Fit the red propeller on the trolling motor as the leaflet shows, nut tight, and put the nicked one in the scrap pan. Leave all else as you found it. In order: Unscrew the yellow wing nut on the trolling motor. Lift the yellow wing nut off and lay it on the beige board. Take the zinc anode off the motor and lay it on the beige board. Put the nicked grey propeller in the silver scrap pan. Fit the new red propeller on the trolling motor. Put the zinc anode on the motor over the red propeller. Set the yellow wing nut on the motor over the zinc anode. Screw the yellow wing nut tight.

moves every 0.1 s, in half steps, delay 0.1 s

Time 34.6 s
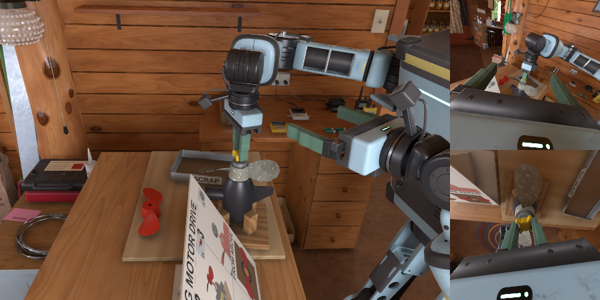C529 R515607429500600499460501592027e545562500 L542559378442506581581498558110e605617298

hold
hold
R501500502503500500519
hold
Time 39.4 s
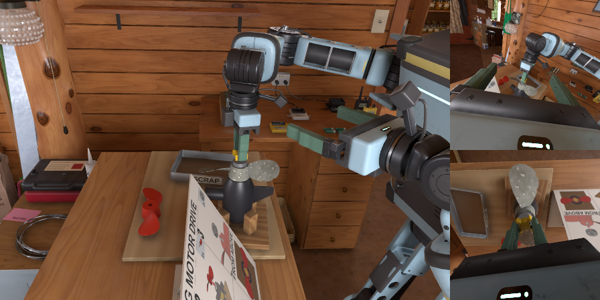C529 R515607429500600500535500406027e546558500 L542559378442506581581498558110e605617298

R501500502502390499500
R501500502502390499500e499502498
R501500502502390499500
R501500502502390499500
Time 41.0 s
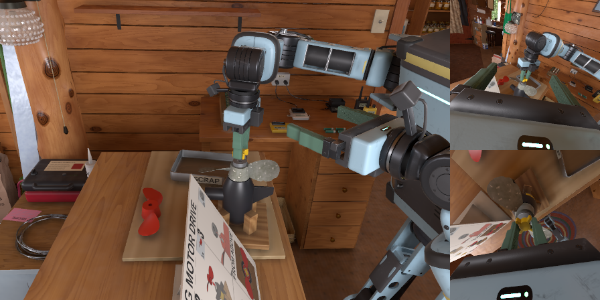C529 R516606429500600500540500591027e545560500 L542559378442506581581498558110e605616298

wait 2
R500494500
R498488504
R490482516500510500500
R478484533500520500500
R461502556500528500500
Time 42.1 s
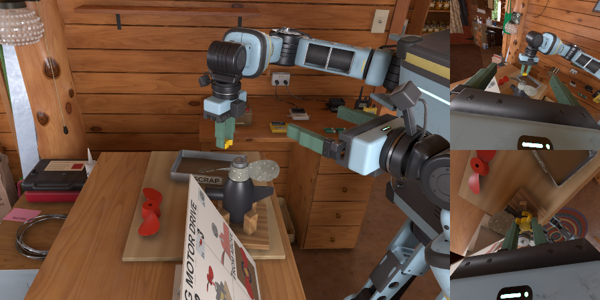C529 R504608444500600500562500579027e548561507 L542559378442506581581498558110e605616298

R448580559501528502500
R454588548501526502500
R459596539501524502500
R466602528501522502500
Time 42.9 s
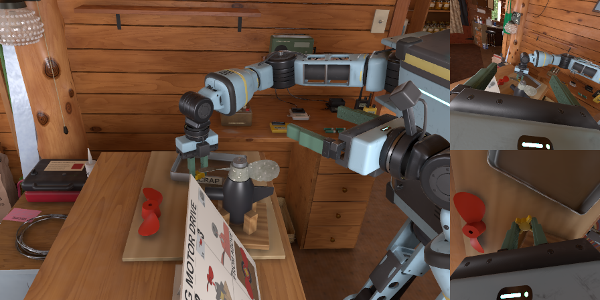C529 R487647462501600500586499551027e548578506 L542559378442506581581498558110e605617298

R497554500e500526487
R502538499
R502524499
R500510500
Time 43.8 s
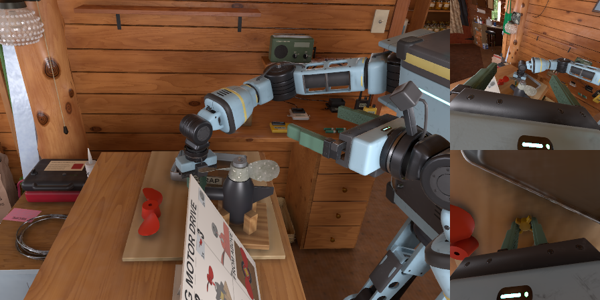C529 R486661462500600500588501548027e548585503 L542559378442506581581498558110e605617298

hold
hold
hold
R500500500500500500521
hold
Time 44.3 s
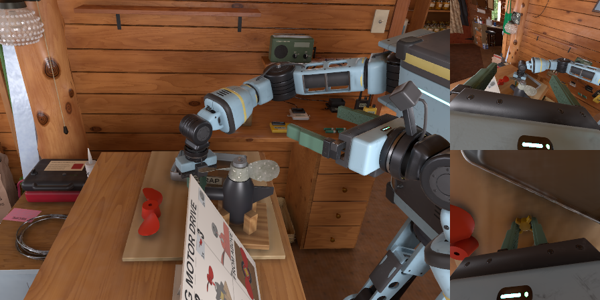C529 R486661462500600500588500548028e548585503 L542559378442506581581498558110e605617298

hold
hold
hold
R500486500
R500466500500500500508
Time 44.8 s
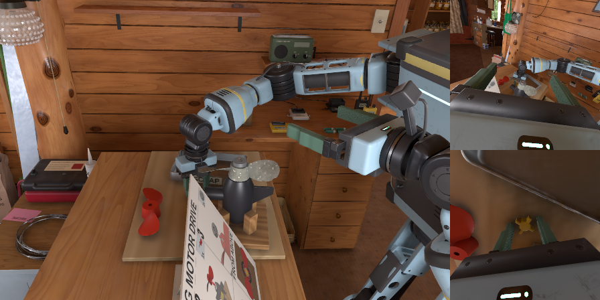C529 R486661462500600500588500548048e548585503 L542559378442506581581498558110e605617298

R497438500499494506500
R496416498500486513500
R495398491504476520500
R497392484505470525500e511446535
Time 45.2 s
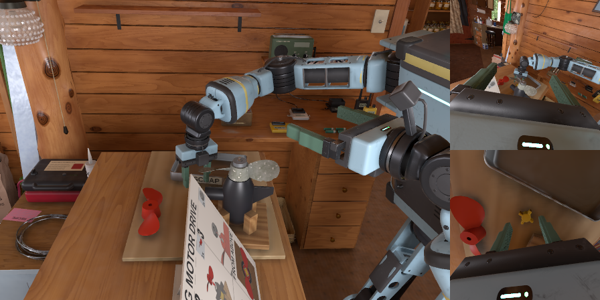C529 R486649462495600500585504553056e549579508 L542559378442506581581498558110e605617298

R503390479507466530500e512446534
R511392473508464532500e516452531
R522398464512462534500
R534406456517460536500
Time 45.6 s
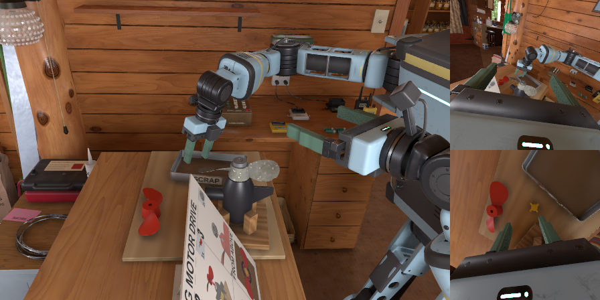C529 R487625457473596501567518572056e552568515 L542559378442506581581498558110e605617298

R546416446519460536500
R557426443521462535500
R565440438522466533500
R571452436524468535500
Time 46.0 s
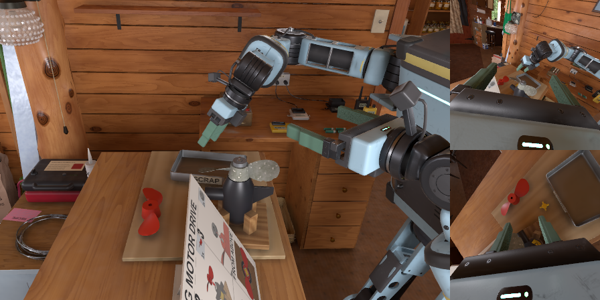C529 R496607447448585502538521590056e554561517 L542559378442506581581498558110e605617298

R574468436525470534500e480474460
R574482439526472531500e474476444
R559498452525478526500
R536512468519484520500
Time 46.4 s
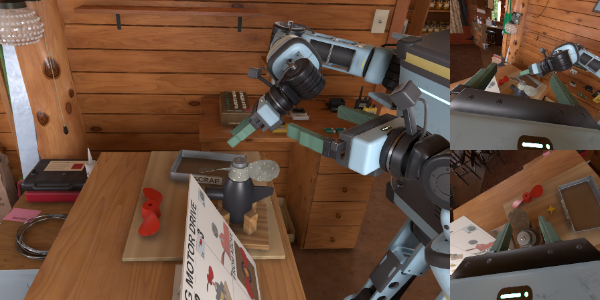C529 R512599433428569502512509599056e550556509 L542559378442506581581498558110e605616298

R514510483512490511500
R505506493505496503500
hold
hold
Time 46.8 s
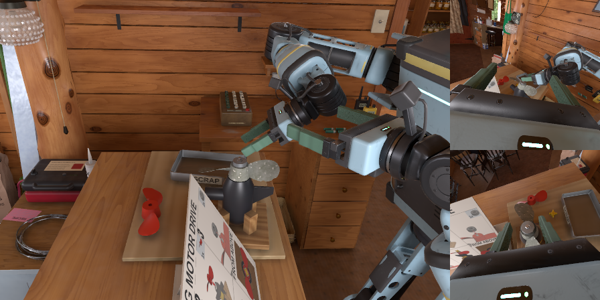C529 R517600429421561503503500600056e547556503 L542559378442506581581498558110e605617298

hold
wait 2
R490520500
R483540501
R483546501
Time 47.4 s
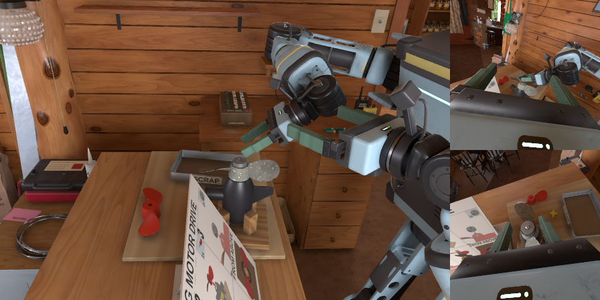C529 R516602429421561503503500600056e547557503 L542559378442506581581498558110e605617298

R492536499
R497522500
hold
hold
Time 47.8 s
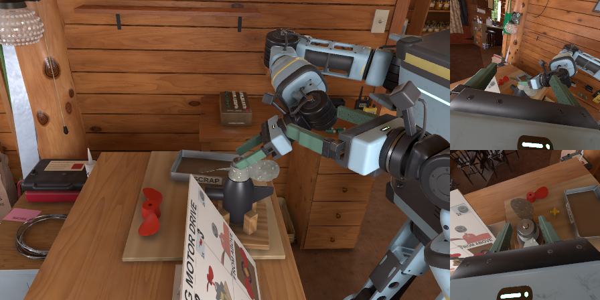C529 R514610429421562503503500600056e546561502 L542559378442506581581498558110e605617298

R500500500500500500460
R500500500500500500460
R500500500500500500460
R502500499500500500466
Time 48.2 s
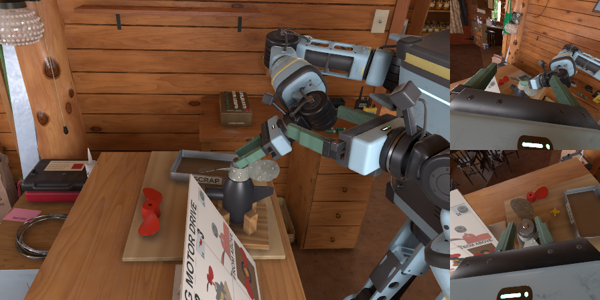C529 R514610429421561503503500600034e546561502 L542559378442506581581498558110e605617298

hold
R500500500
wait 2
R500476500
R498456504500498500500
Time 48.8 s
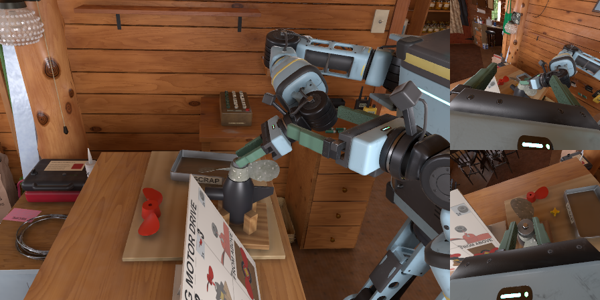C529 R514610429421561503503500600033e546561502 L542559378442506581581498558110e605617298

R490464519500492500500
R479490538500486500500
R468512565500482500500
R461526584500480500500
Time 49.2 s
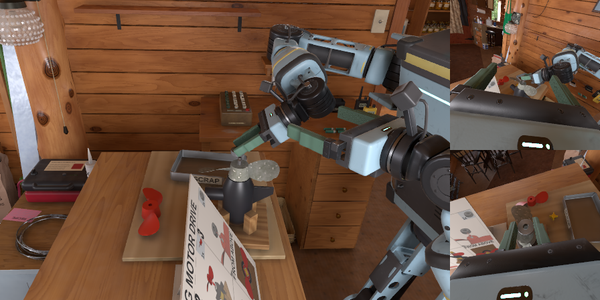C529 R512604433421562499498500600033e550558510 L542559378442506581581498558110e605617298

R463540596500480500500
R468546596498478501500
R480554595500478500500
R490560591500478500500
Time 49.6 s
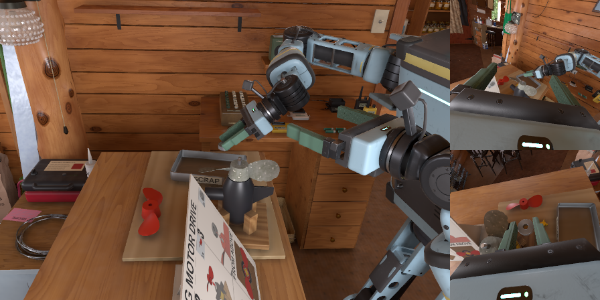C529 R504611452422561486483500599033e566564533 L542559378442506581581498558110e605617298

R511570582500476500500
R533578568500476500500
R560578541500478500500
R577576514500480500500
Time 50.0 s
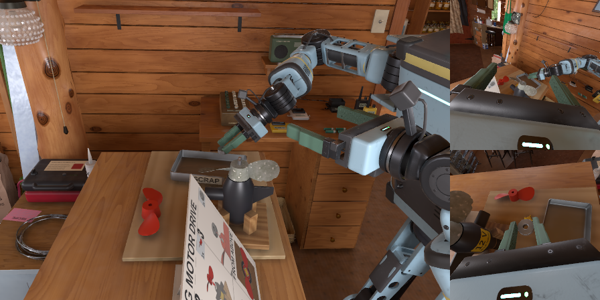C529 R506626469426561473466500594033e586569546 L542559378442506581581498558110e605617298

R588574490500484500500
R586572475500486500500
R575576469499490498500
R558578470499492498500e465522482
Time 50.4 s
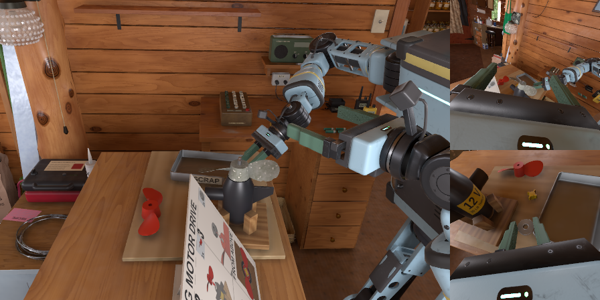C529 R523642469429561464455499589033e593573549 L542559378442506581581498558110e605617298

R533568480500494500500e463522481
R511552491
R504538499
R501524502
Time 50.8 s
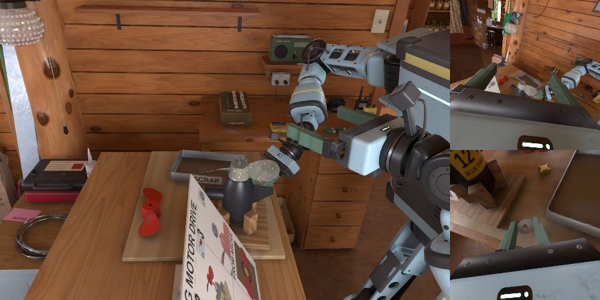C529 R532657465431561461451500587033e587578546 L542559378442506581581498558110e605617298

R500512500
hold
hold
hold
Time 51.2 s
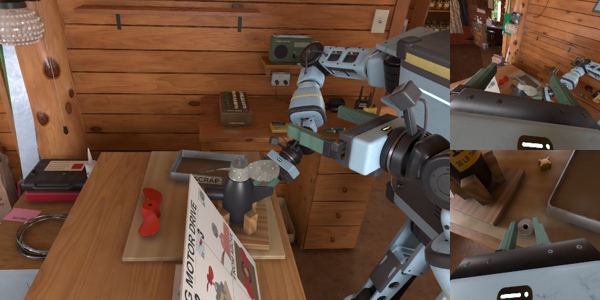C529 R532659465431561461451500587033e586579545 L542559378442506581581498558110e605617298

hold
R500500500500500500500
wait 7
R500500500500500500523
hold
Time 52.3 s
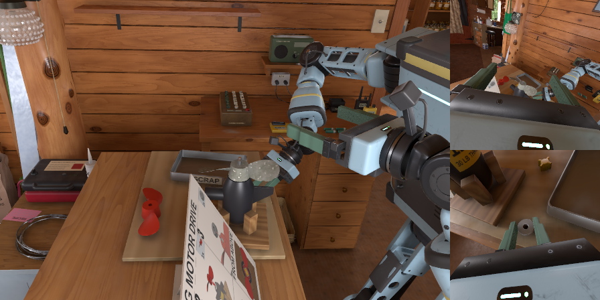C529 R532659465431561461451500587033e586579545 L542559378442506581581498558110e605617298

hold
hold
R501496502
R509480508
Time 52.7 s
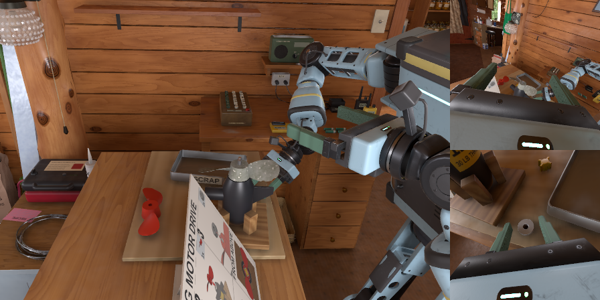C529 R532659465431561461451500587056e586579545 L542559378442506581581498558110e605617298

R511460517500502500510
R490442529500508500500
R461430538500512500500
R429430540500514500500
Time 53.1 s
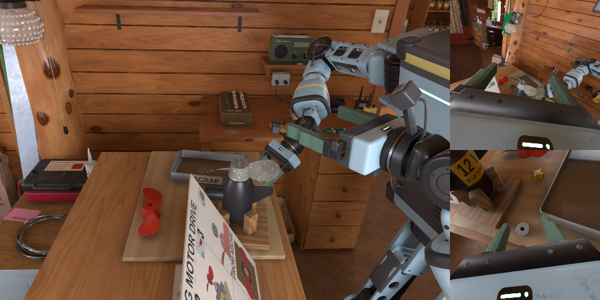C529 R531650469430561464454500589066e592575549 L542559378442506581581498558110e605617298

R407434535500516500500
R398434525500516500500
R397432510500518500500
R404428491500520500500
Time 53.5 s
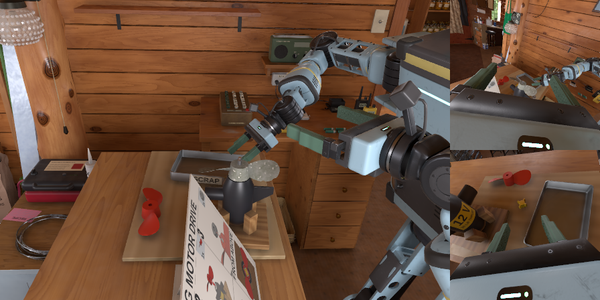C529 R511635476426561472465500594066e594571550 L542559378442506581581498558110e605617298

R419422468500522500500e425478463
R449420441500524500500
R478424420501522502500
R509434407501520502500
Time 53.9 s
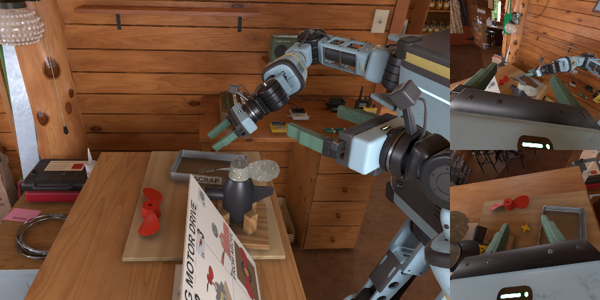C529 R497618467422561484480500598066e579567542 L542559378442506581581498558110e605616298

R532440404500518500500
R549450402500516500500e422472424
R559458405501514502500e423470410
R564466408501512502500e428474401
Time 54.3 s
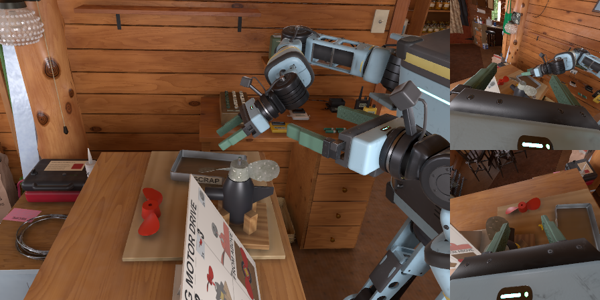C529 R505607446421561494493500600066e562562528 L542559378442506581581498558110e605617298

R563474414498512501500e437480399
R552490434500510500500
R534500456500508500500
R515504480
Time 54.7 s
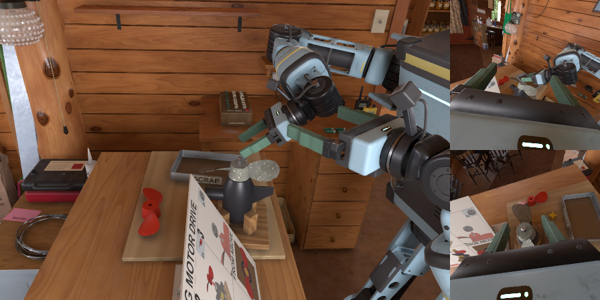C529 R517602430420560500500500600066e548558507 L542559378442506581581498558110e605617298

R503502495
hold
hold
hold
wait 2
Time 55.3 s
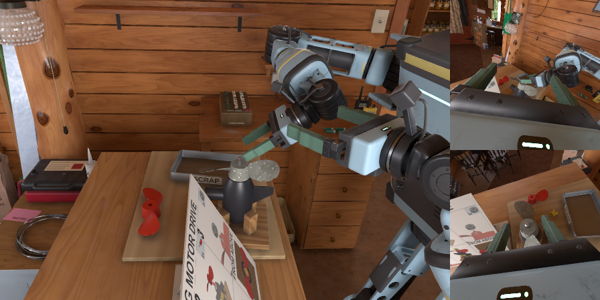C529 R518603429420560501502500600066e547558503 L542559378442506581581498558110e605617298

R491514502
R486530501
R484540500
R487540500
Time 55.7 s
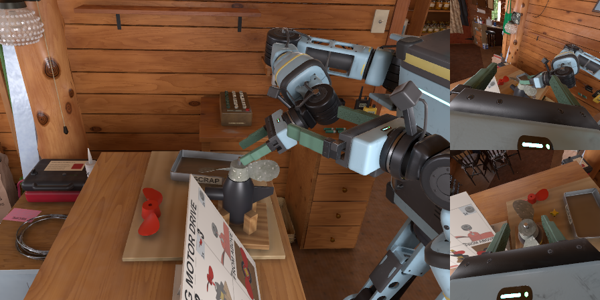C529 R516607429420560501502500600066e546560503 L542559378442506581581498558110e605617298

R493534501
R497524500
R500512500
hold
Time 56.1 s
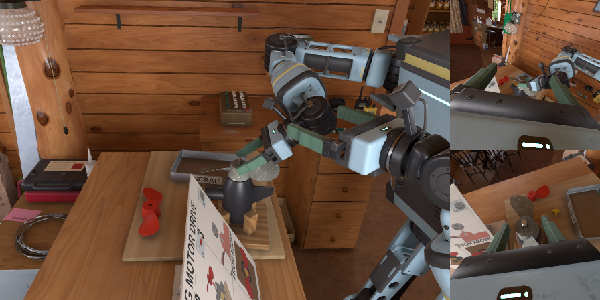C529 R514613429420560501502500600066e546564503 L542559378442506581581498558110e605617298

hold
R500500500500500500460
R500500500500500500460
R500500500500500500460
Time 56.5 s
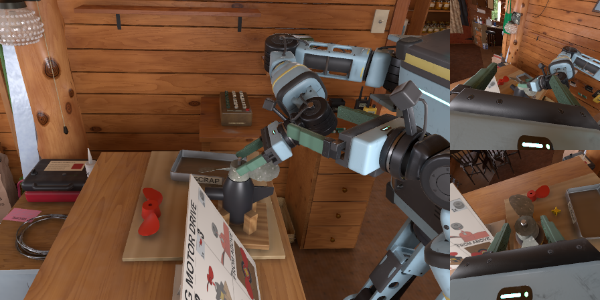C529 R514613429420560501502500600056e546564503 L542559378442506581581498558110e605617298

R500500500500500500460
R500500500500500500490
R500500500500500500490
R500500500500500500490
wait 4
R500484500
R500468500
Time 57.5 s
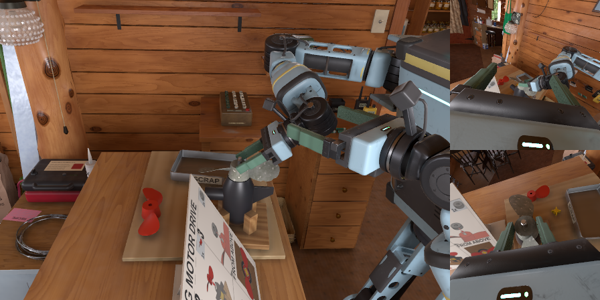C529 R514613429420561501502500600045e546564503 L542559378442506581581498558110e605617298

R500456500
R502452499
R500450500
R497454503
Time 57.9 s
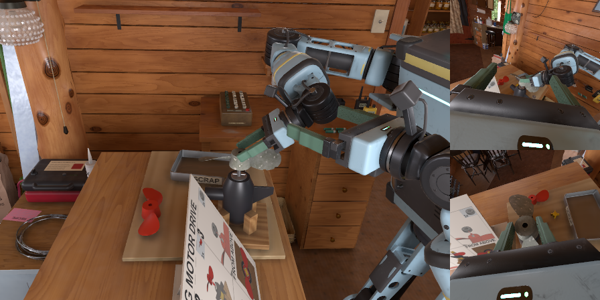C529 R515604429420560501501500600045e547560504 L542559378442506581581498558110e605617298

R488470517500502500500
R475488536
R460514564500502500500e532506564
R449532586e545516580
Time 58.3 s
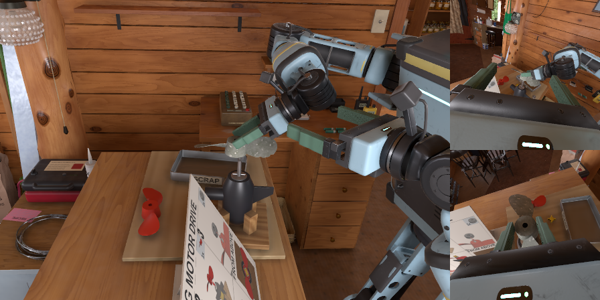C529 R511599434420560502502500600045e549557508 L542559378442506581581498558110e605617298

R450544599500502500500e553526586
R455550602e558530579
R462552604500504500500e561528574
R467554605e562526563
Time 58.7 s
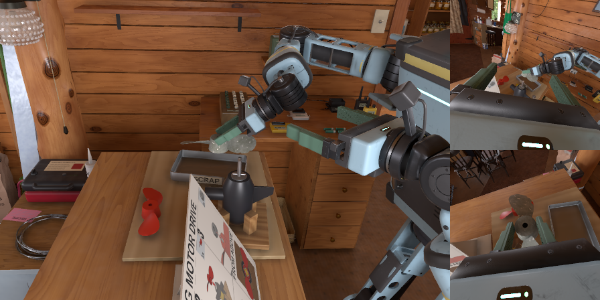C529 R500608455421561503504500600045e560562526 L542559378442506581581498558110e605617298

R473560605501504502500e561524558
R480562605501504502500
R488568601500506500500
R494572596500506500500
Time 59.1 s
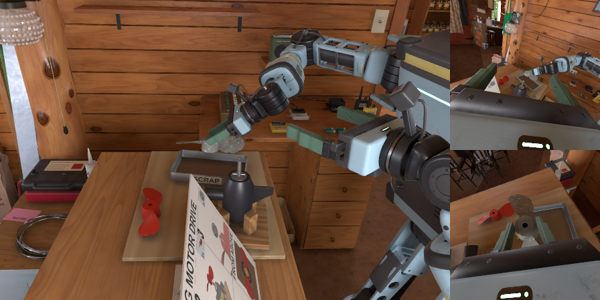C529 R495622478420560506507500600045e573567538 L542559378442506581581498558110e605617298

R501580580500506500500
R503582560
R504564533500504500500
R503542513
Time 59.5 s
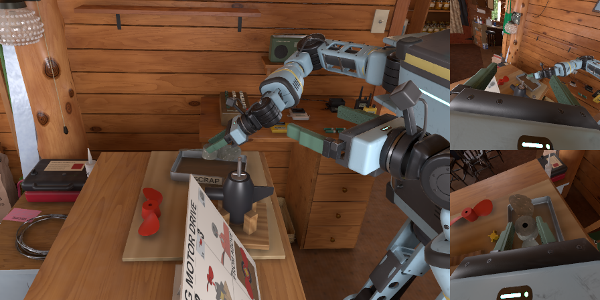C529 R494639493421560509511500599045e581572543 L542559378442506581581498558110e605617298

R501520502
hold
hold
hold
hold
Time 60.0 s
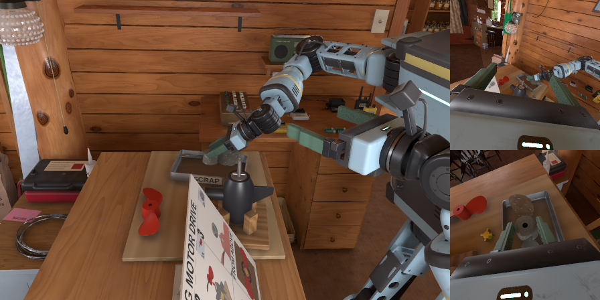C529 R495643494421561509512500599045e580574543 L542559378442506581581498558110e605617298

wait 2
R500516500
R500534500
R503544500
R502542499
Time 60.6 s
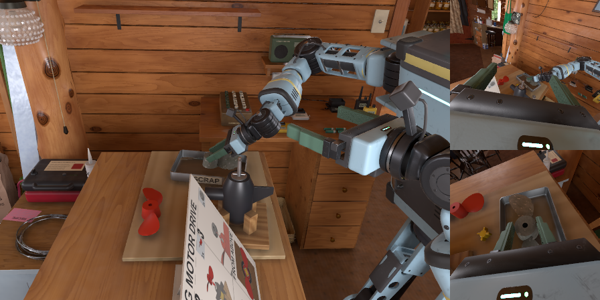C529 R495647494421560509512500599045e579575542 L542559378442506581581498558110e605617298

R502534499e487508490
R502524499e488504492
R500512500
hold
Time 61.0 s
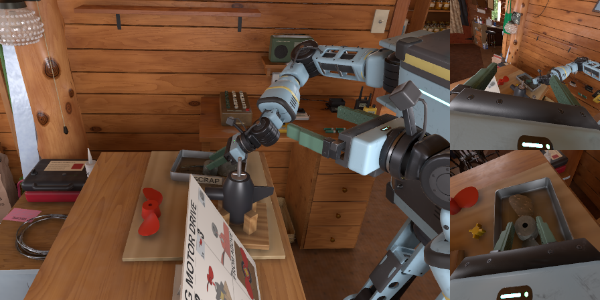C529 R495653494421560510512500599045e576577540 L542559378442506581581498558110e605617298

hold
hold
hold
R500500500500500500500
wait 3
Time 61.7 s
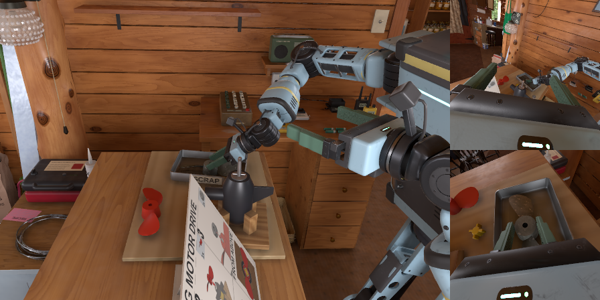C529 R495653494420560510512500599045e576577540 L542559378442506581581498558110e605617298

R500500500500500500521
hold
hold
hold
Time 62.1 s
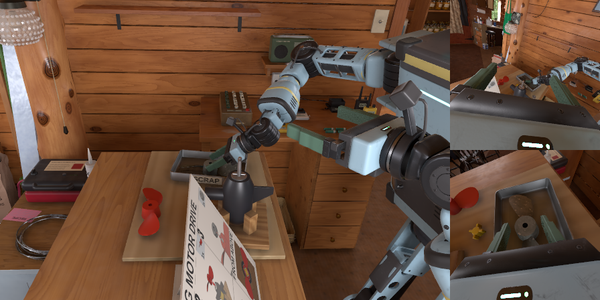C529 R495653494420560510512500599066e576577540 L542559378442506581581498558110e605617298

R503496500
R513482500499500498500
R513468494499494498500
R502466483500480500500
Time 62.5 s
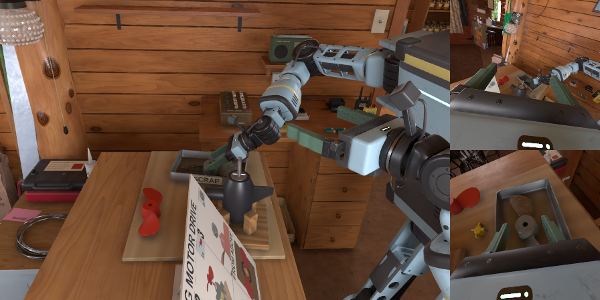C529 R496651494421560509511500599066e578576541 L542559378442506581581498558110e605617298

R478476467501464502500
R450488443501450502500
R429496427500444503500
R420500419498444501500
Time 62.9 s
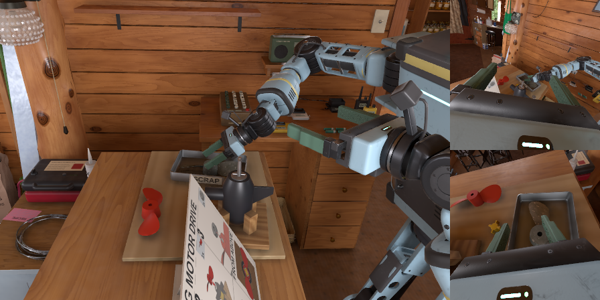C529 R489646484421560486482500598066e579574542 L542559378442506581581498558110e605617298

R419502414498444501500
R419500411498444501500
R423496410498446501500
R425488409498448501500
